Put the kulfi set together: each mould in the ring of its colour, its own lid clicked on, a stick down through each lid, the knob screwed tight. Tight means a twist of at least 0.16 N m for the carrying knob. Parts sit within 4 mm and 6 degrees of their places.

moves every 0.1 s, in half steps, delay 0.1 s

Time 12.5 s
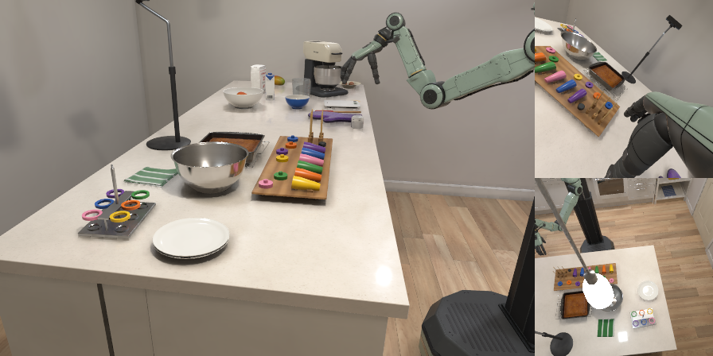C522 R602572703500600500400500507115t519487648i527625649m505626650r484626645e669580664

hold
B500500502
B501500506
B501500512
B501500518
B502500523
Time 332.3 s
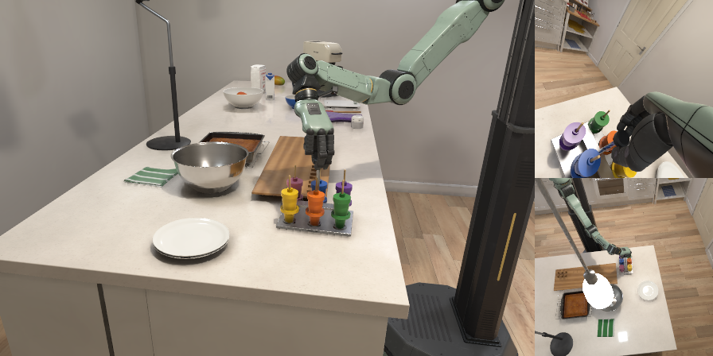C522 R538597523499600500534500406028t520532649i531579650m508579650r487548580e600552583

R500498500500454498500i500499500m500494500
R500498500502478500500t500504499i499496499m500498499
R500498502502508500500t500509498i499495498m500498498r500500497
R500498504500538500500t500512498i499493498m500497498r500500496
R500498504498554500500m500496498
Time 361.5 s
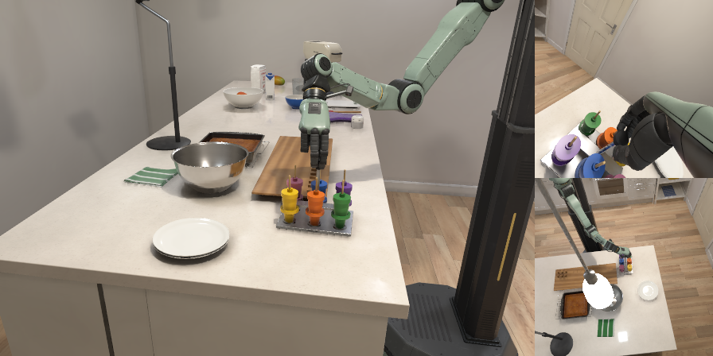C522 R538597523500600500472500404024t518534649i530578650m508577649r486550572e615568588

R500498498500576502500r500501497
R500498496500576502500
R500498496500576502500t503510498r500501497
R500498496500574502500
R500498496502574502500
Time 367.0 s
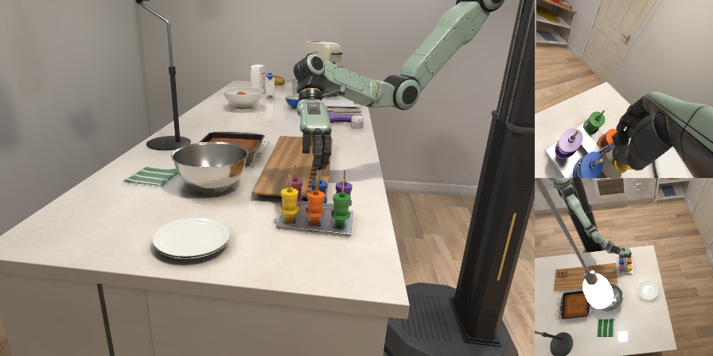C522 R538597523500600500487500401024t519534649i531578650m508576650r486549573e612565587

R502498500500576502500r500501497
R500498498500576500500m500495498r500501497
R500498498500576500500
R500498498500576502500r500501498
R500498498500574502500
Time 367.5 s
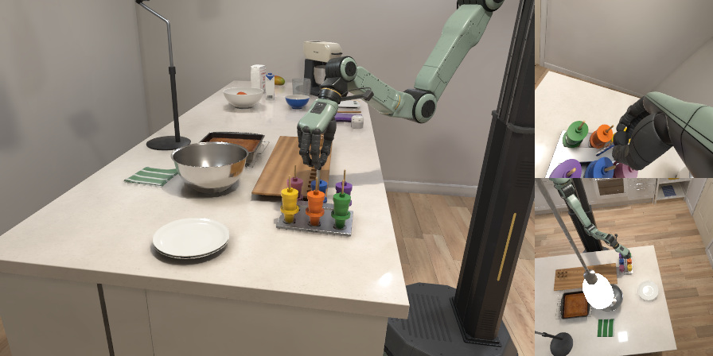C522 R538597523500600499424500434024t519534649i531577650m508575650r486551568e626574587

R500498498502574502500
R500498496502574502500
R500498498502574500500
R498498498502574500500
R498498496502576500500t507511498r500501500
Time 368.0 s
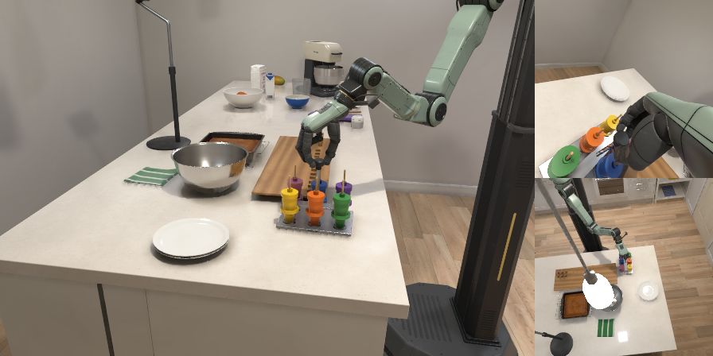C522 R538597524500600499400500506022t514534648i531577650m508574649r486551568e630574579

R500498494502580500500
R500498494502582500500t511511498i499496499m500498500
R497498492502582500500
R495498492502580500500
R496498494502562500500
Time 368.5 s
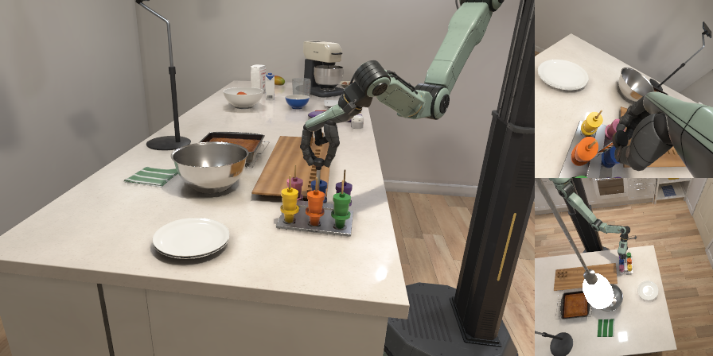C522 R539597523499600499427500568022t514534648i531576650m508575650r486552568e623562565

R496498496502530500500
hold
R498498498502502498500
Rm500495498
hold
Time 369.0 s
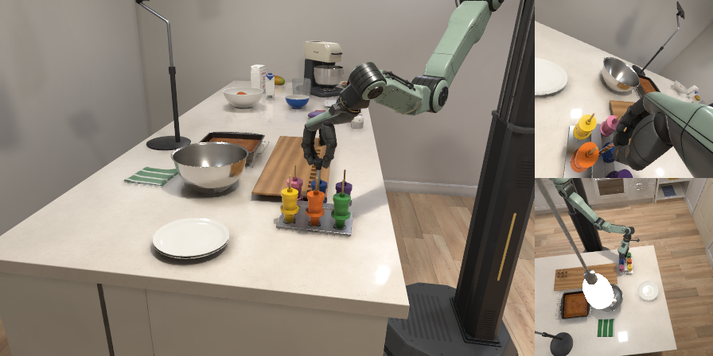C522 R539597523499600500437500577024t518534649i531576650m508576650r486552568e621559561

Rt504506499i499498499m500497499
R498498500500498500500t500501500i500501500m500500501
R498500500500496500500t500499500m500501500
R498500498500496500500i500501500
R498500498500496498500t501499500i500501500m500501500
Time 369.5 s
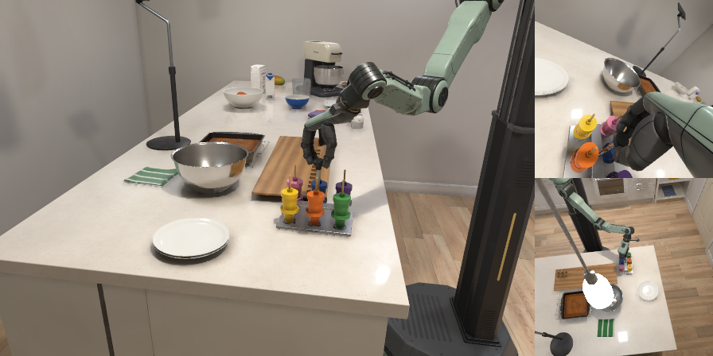C522 R538597523499600499435500576027t517531649i531577650m508577651r486552568e621559562

R498500500500496498500i500502500m500502500
R500500500500478500500t501496500i500505500m500506500r500500501
R500500500502448500500t502493499i500507500m500509499r500498505
R502500502502428500500t502495499m500506499r500497508
R502500504500420500500t501499500r500497508
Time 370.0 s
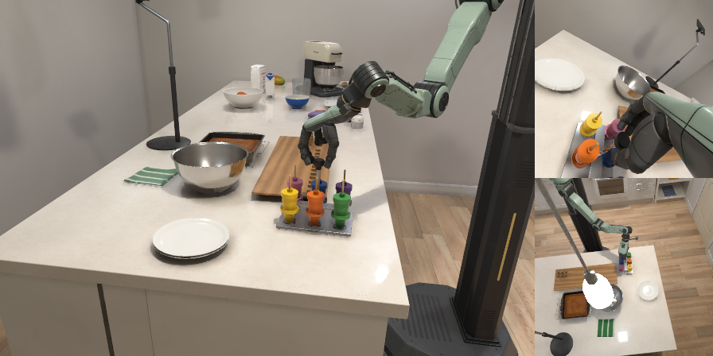C522 R538597522500600500413500550040t519526648i531585650m508585650r486550572e625566568

R500500504498420500500r500499506
R500500500498422500500r500500504
R500502500498424500500
R500502500498426500500
R500500500498430500500t500502500i500498500m500499500
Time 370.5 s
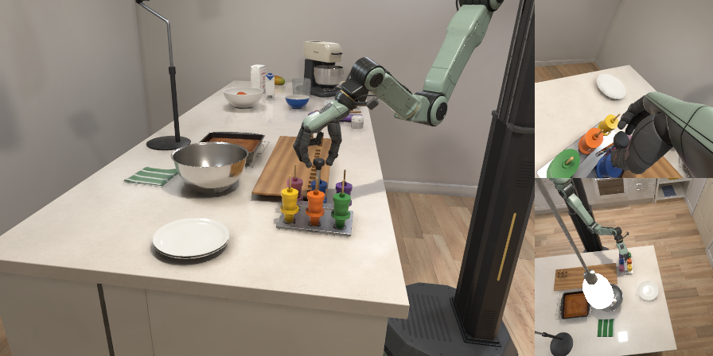C522 R538597523500600500404500472040t519527649i531585650m508586650r486549579e629574581

R500500502498450500500t500505500i500495500m500496500
R500500502498478500500t500506500i500495500m500495500
R500500500500494500500t500505500i500494500m500495500
Rt500501500i500494500m500495500
Ri500494500m500495500
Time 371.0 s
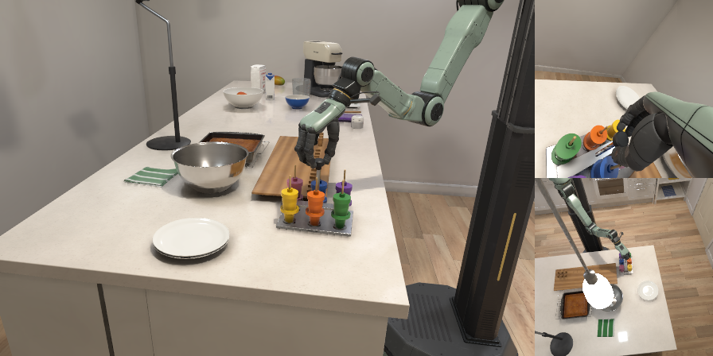C522 R538597523499600500410500456028t519531649i531577650m508578650r486549579e628575584

Ri500494500m500495501
Ri500500499m500495500
Rm500495500
Rt501505499i499496499m500499499
R502500500500510500500t501510498i499492499m500497498r500500498
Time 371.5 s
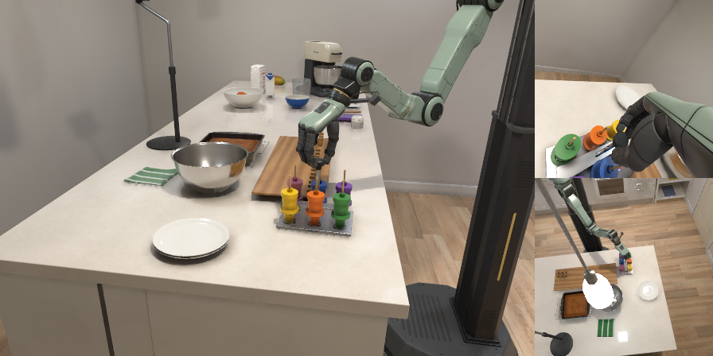C522 R538597523500600500410500456026t519531649i531576650m508575651r486549579e628575584

R502500500498522500500t501513497i499492499m500495497r500500496
R500500500500526500500
R500500500500528500500r500500497
R500500500500530500500t504511498r500500497
R500500500500528500500t506513497i499494498m499494498r500500497
